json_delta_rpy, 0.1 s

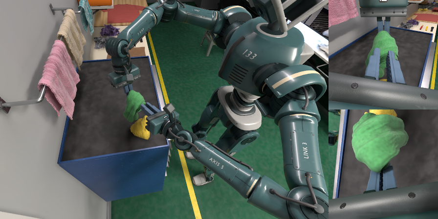R 541 -6 1116, -7 16 -99, 87 49 1, 3. L 483 97 1155, 50 -85 -16, -85 -45 -25, 13. Base. Camera 506 489 1639, -14 -60 -79, -98 18 4

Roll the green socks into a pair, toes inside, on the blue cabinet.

{"right": {"grip": 0.03}}
